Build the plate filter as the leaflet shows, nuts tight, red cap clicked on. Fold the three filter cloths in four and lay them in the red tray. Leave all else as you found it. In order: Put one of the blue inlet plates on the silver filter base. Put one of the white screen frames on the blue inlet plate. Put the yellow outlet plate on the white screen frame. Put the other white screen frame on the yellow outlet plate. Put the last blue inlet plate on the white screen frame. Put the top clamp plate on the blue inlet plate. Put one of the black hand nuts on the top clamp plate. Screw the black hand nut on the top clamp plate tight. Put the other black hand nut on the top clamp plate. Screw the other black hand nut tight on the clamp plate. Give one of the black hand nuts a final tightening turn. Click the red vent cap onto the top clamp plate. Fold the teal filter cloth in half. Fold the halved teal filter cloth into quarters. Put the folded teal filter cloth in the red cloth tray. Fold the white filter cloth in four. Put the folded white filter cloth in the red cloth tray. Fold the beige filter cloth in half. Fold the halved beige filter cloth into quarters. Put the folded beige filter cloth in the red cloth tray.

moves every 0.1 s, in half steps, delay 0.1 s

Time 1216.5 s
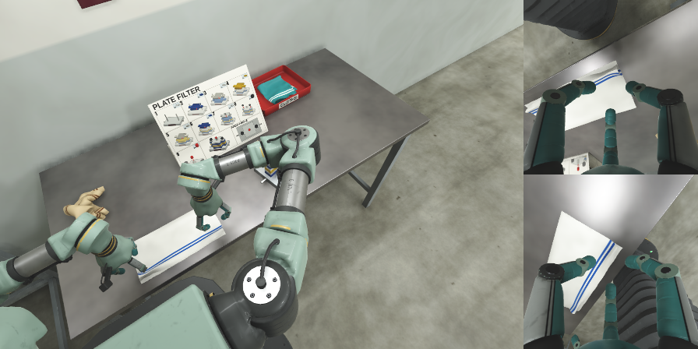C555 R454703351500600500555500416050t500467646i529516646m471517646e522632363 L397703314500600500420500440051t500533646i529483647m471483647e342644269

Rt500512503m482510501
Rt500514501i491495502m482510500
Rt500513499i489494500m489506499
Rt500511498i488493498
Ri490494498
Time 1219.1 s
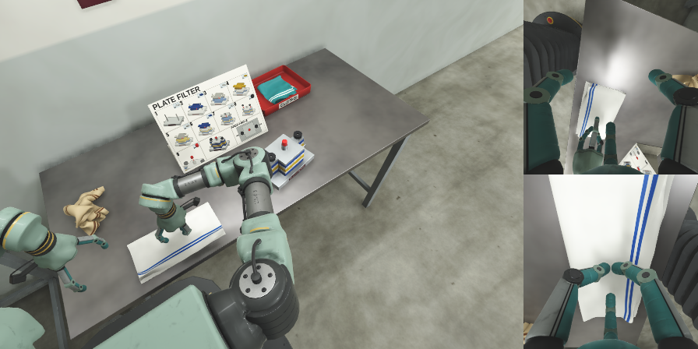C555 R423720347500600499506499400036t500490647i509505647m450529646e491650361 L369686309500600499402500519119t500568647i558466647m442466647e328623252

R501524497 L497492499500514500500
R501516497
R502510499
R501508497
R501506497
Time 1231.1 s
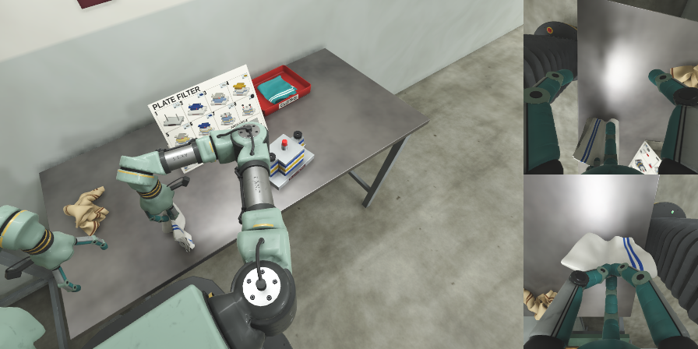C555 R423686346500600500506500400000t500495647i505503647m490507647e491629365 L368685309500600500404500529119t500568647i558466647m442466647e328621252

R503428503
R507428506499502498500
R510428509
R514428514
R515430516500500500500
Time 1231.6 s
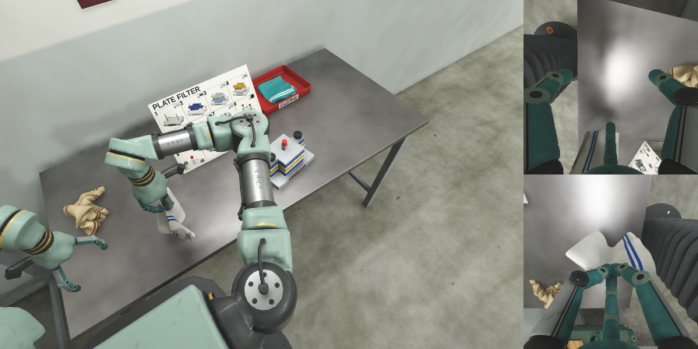C555 R424672348501600500505499400000t500495647i505503647m490507647e492619365 L368685309500600500404500529119t500568647i558466647m442466647e328621252

R516430520
R519432521
R519432521
R521436522500502500500
R523438521500504500500
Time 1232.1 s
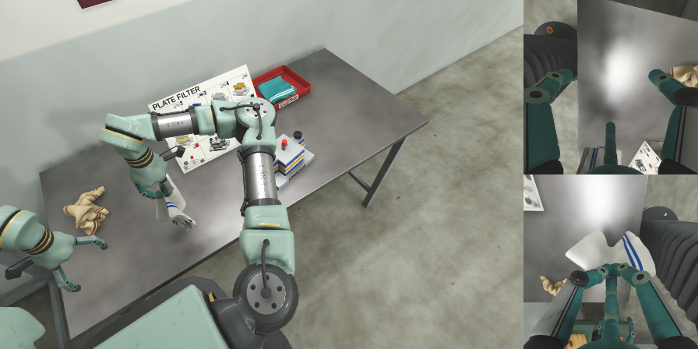C555 R428659352500600500505499400000t500495647i505503647m490507647e496610365 L368685310500600500404500529119t500568647i558466647m442466647e328621252

R524440525500506500500
R529442525500506500500
R530444529502508499500
R532448528
R529456525500506500500
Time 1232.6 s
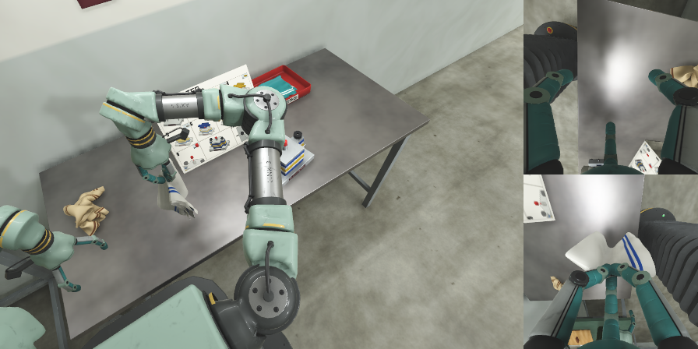C555 R433649358500600500501500400000t500495647i505503647m490507647e501603364 L368685310500600499404500529119t500568647i558466647m442466647e328621252

R525466520500504500500
R518474514500504500500
R512484508
hold
hold
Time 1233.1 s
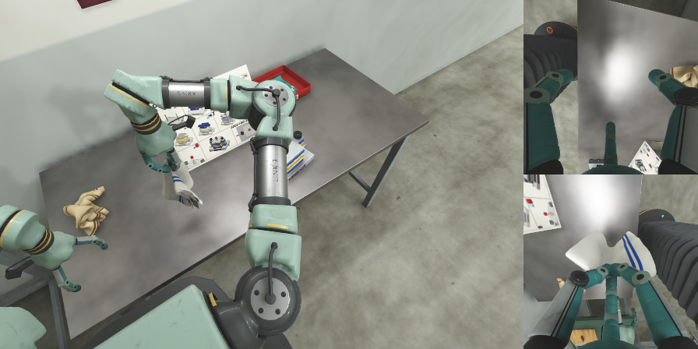C555 R436644361500600500499500400000t500495647i505503647m490507647e505600363 L368685310500600499404500529119t500568647i558466647m442466647e328621252

hold
hold
hold
hold
hold
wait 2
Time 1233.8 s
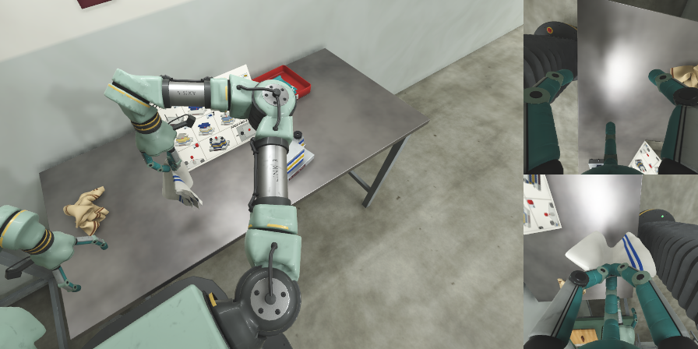C555 R436644361500600500499500400000t500495647i505503647m490507647e505600363 L368685310500600499404500529119t500568647i558466647m442466647e328621252

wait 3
B498497503
B495492507
B492487512
B490483517
B487478521
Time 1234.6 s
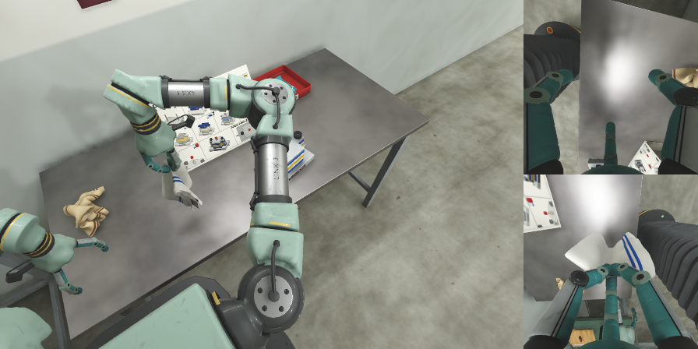C555 R437644361501600500502500400000t500495647i505503647m490507647e506600365 L371685307500600500403500526119t500568647i558466647m442466647e333621248

B484473526
B481469530
B479465534
B477461538
B475457542
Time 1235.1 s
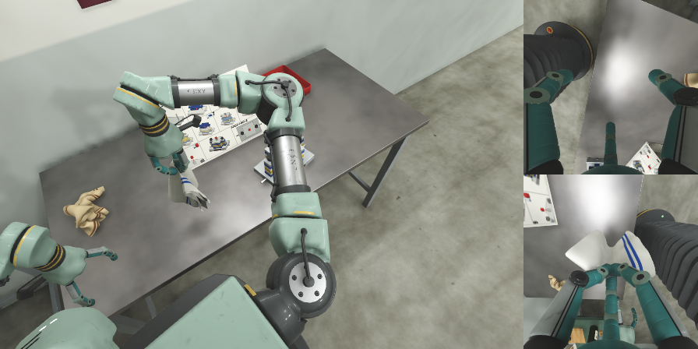C555 R442644359500600500511500401000t500495647i505503647m490507647e510600369 L381685299500600500401500517119t500568647i558466647m442466647e346621239

B473453546
B471449549
B469445552
B467443554
B466440557
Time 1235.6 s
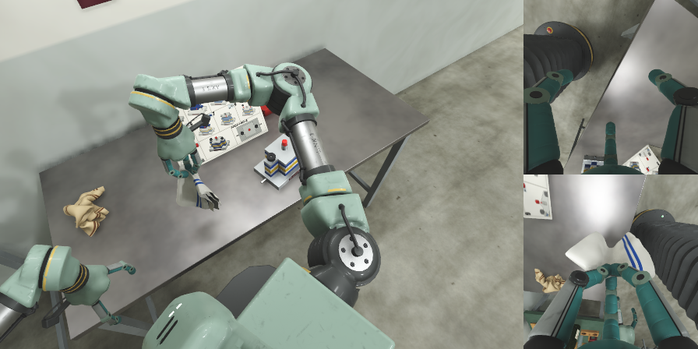C555 R451644357500600500529500404000t500495647i505503647m489507647e516600380 L402685287500600500400500498119t500568647i558466647m442466647e382621220

B465437560
B464435562
B463433564
B462432565
B461430566
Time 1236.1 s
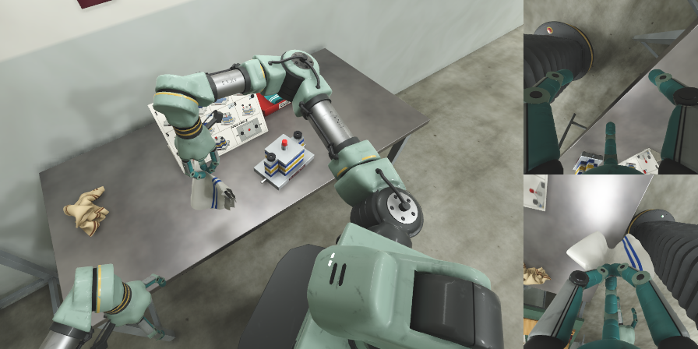C555 R462644357500600500549500413000t500495647i505503647m489507647e520600394 L430685278500600500403500477119t500568647i558466647m442466647e424621209

B461430567
B461429568
B461429568
B460428567
B461429567
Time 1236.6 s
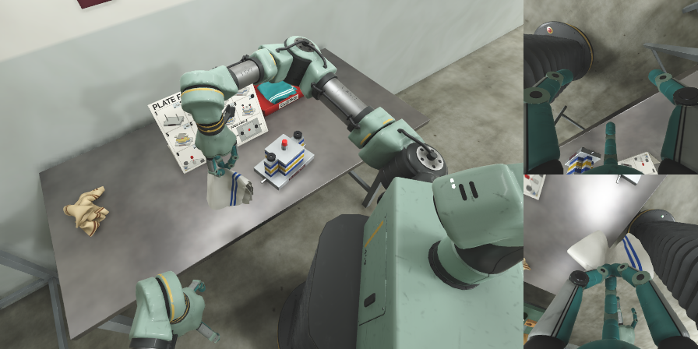C555 R473644359500600500566500425000t500495647i505503647m489507647e522600406 L458685275500600500410500457119t500568647i558466647m442466647e462621206

B461430567
B462431566
B463433564
B464435562
L500498500 B465437560
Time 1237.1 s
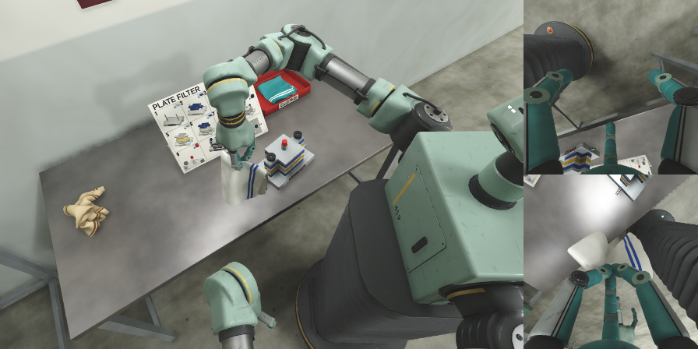C555 R483644365500600500582500442000t500495647i505503647m489506647e521600421 L488685279500600500422500437119t500568647i558466647m442466647e508621213

B466439557
B468442555
B469446552
B470449549
B472452546
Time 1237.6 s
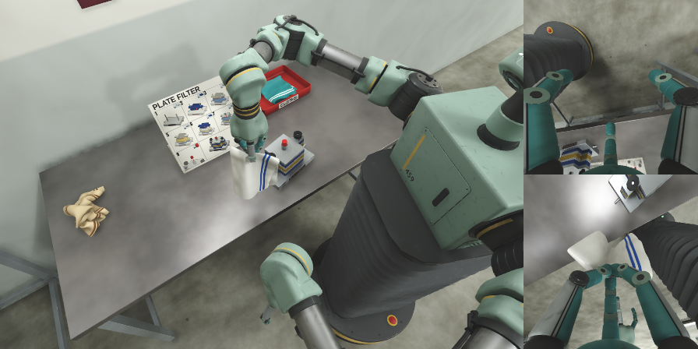C555 R492644372500600500592500461000t500495647i505503647m489506647e516600435 L514685289500600500437500422119t500568647i558466647m442466647e551621230

B475456543
B477460539
B479465534
B481469530
B484473526
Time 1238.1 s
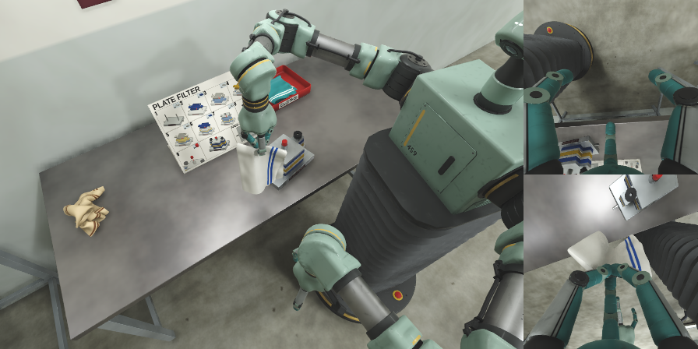C555 R496644376500600500596500473000t500495647i505503647m489506647e512600443 L529685298500600500448500415119t500568647i558466647m442466647e574621244

B486477522
B489482517
B492487513
B495492508
hold
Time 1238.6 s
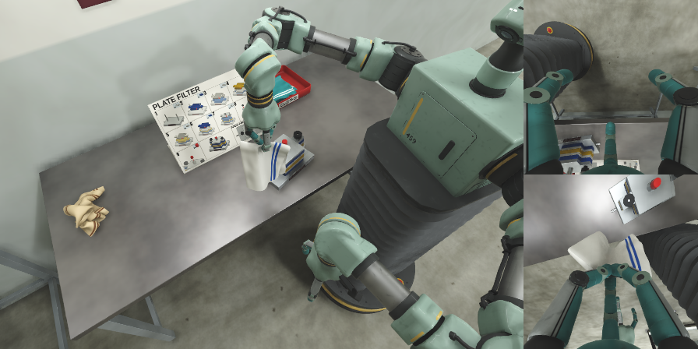C555 R498644379500600500598500478000t500495647i505503647m489506647e510600446 L535685302500600500452500412119t500568647i558466647m442466647e582621250

hold
hold
hold
hold
R506496517500502500500
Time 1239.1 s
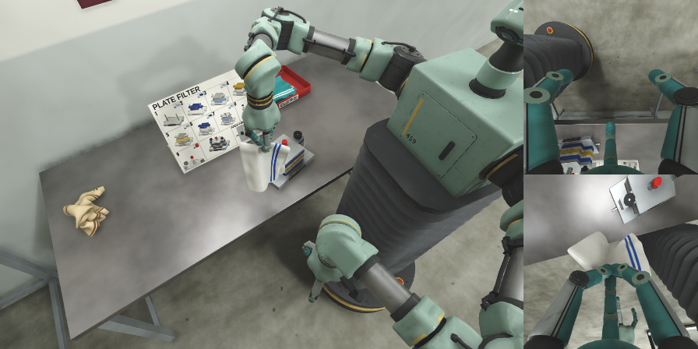C555 R498644378500600500598500479000t500495647i505503647m489506647e510600446 L535685302501600500453500412119t500568647i558466647m442466647e583621251

R509496529500506500500
R512496549500512500500
R516494565500516500500
R520494580500518500500
R522492592500520500500
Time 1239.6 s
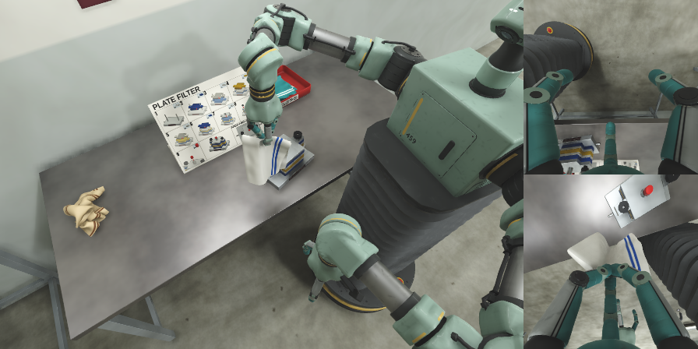C555 R499644385500600500596500473000t500495647i505503647m489506647e511600452 L535685302500600500453500412119t500568647i558466647m442466647e583621251

R524494598500522500500
R525494600500524500500
R527494599500524500500
R527494599500524500500
R527494599500522500500
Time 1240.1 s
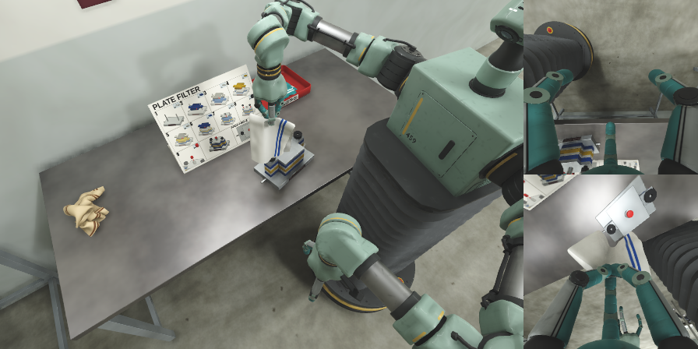C555 R503643404500600500591500459000t500495647i505503647m489506647e518602469 L535685302500600500453500412119t500568647i558466647m442466647e583621251

R529496598502524499500
R529496598502524499500
R531498597502524499500
R531498597500524500500
R531498599500524500500
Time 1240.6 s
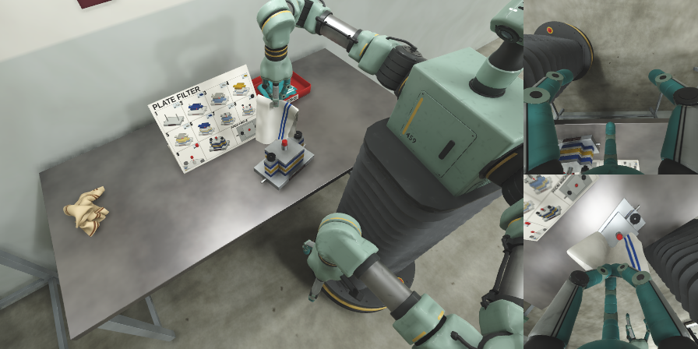C555 R508643424500600500583500445000t500495647i505503647m489506647e529605485 L535685302501600500453500412119t500568647i558466647m442466647e583621251

R531498599500524500500
R531496597500524500500
R532496597502524499500
R532496597502524499500
R534498596502524499500
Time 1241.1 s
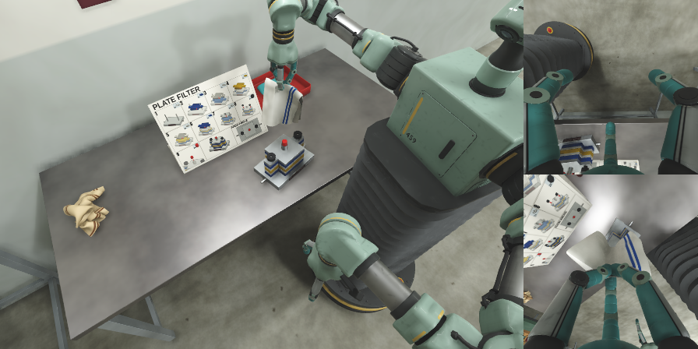C555 R514643445500600500572500431000t500495647i505503647m489507647e547612501 L535685302501600500453500412119t500568647i558466647m442466647e583621251

R533498592502524499500
R527498571500520500500
R519496550
R513498529500508500500
R510498522
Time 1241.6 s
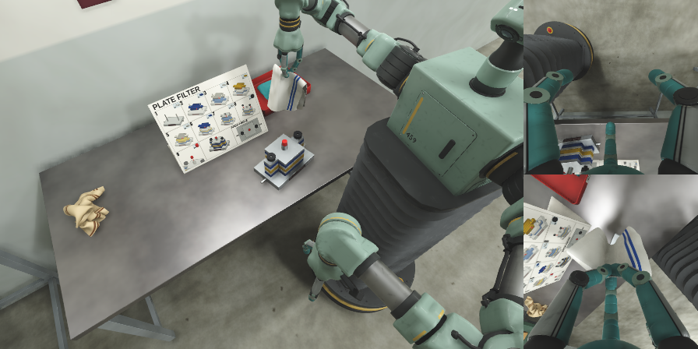C555 R519643459500600499563500422000t500495647i505503647m489507647e557618507 L535685302500600500453500412119t500568647i558466647m442466647e583621251

R509498518502506499500
R510496520
R510496522502506499500
R513496523
R514496527500506500500
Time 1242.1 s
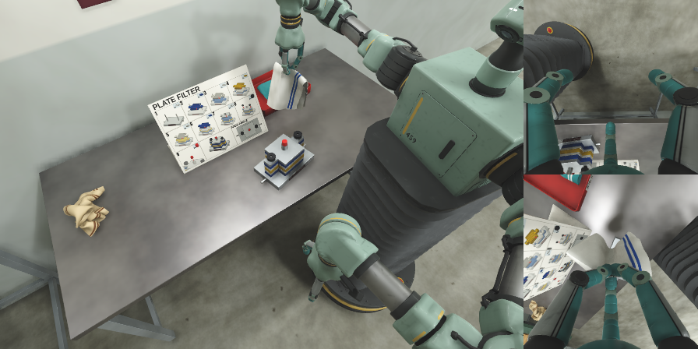C555 R520643463500600500560500420000t500495647i505503647m489507647e561618509 L535685302501600500453500412119t500568647i558466647m442466647e583621251

R519500544500510500500
R525504565500514500500e571492524 Le497500499
R531510582501518502500e592488527
R537514591501518502500e602480526
R537520593501518502500e605482522
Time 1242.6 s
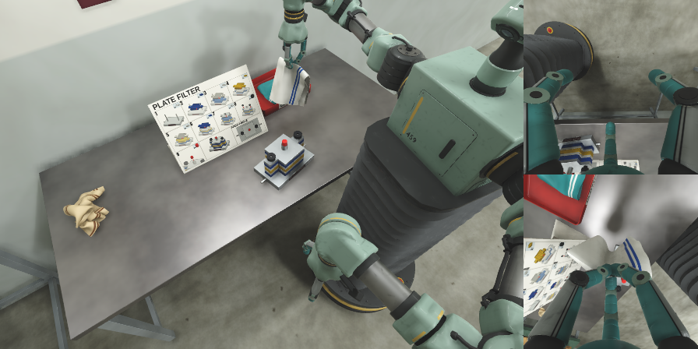C555 R523644474500600500554500416000t500495647i505503647m489507647e570618512 L535685302501600500453500412119t500568647i558466647m442466647e583621251

R539522592500518500500e603480517
R537526591500520500500e592482510
R536528589500520500500
R536530589501520502500
R539532590503518501500
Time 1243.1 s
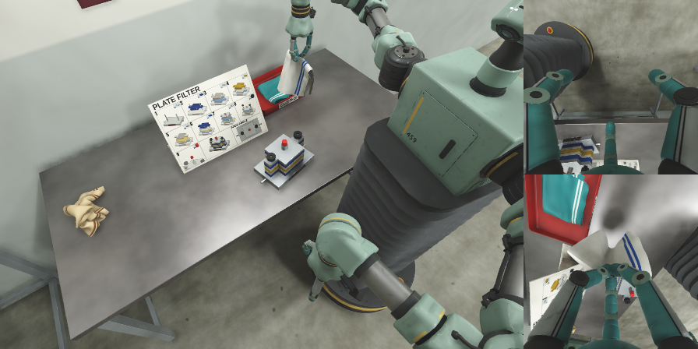C555 R531650494500600500542500409000t500495647i505503647m489507647e593615516 L535685302501600500453500412119t500568647i558466647m442466647e583622251

R539532592503518501500
R539534592502518499500
R539532590500520500500
R539532590500520500500
R539528590500518500500e537514497
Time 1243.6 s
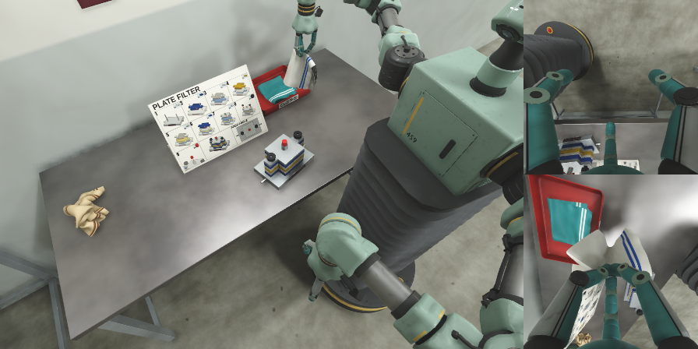C555 R538657512500600500530500405000t500495647i505503647m489507647e606616516 L535685302500600500453500412119t500568647i558466647m442466647e583622251

R539528590503516501500
R539524592503514501500
R543522595503512501500
R545520596500510500500
R548520597500510500500
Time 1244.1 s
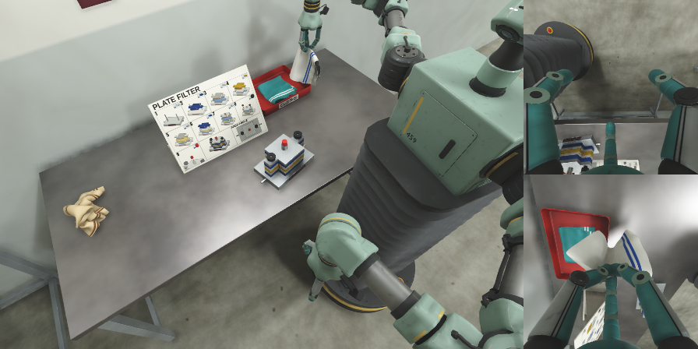C555 R545663530500600500521500402000t500495647i505503647m490507647e612617515 L535685302501600500453500412119t500568647i558466647m442466647e583622251

R545520596500508500500
R544522594502508499500
R542522593502508499500e494510502
R539524592502510499500e486512503
R532526589503510501500
